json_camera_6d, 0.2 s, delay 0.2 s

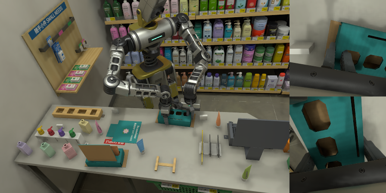R 143 125 1312, 17 72 67, -26 69 -67, 86. L 269 121 1272, 13 79 60, -95 -8 31, 12. Base. Camera 1027, -15 -71 -68
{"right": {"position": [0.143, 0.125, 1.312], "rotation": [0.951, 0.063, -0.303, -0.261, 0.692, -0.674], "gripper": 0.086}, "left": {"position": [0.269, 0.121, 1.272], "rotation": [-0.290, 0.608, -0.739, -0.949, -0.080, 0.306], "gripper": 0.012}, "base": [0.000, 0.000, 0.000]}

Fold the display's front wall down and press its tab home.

{"right": {"position": [0.146, 0.135, 1.321], "rotation": [0.953, 0.074, -0.294, -0.261, 0.694, -0.671], "gripper": 0.076}, "left": {"position": [0.271, 0.128, 1.280], "rotation": [-0.284, 0.616, -0.734, -0.951, -0.080, 0.300], "gripper": 0.010}, "base": [0.000, 0.000, 0.000]}
